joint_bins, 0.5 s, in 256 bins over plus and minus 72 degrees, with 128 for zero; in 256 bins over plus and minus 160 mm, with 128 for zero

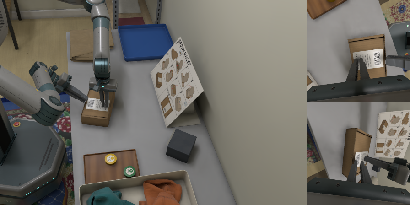R joints 61 14 -119 123 1 -107 28, 491 -20 879, 79 1 -62, 62 0 79, 12. L joints 83 8 -115 84 82 -63 -10, 597 -19 858, 3 0 -100, -100 0 -3, 9. Torso joints 820. Base. Camera 837 -1083 2092, 0 67 -74, 99 9 9

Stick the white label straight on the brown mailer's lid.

144 167 135 150 153 168 124 175 126 129 125 138 121 129 139 18 128 128 128 128
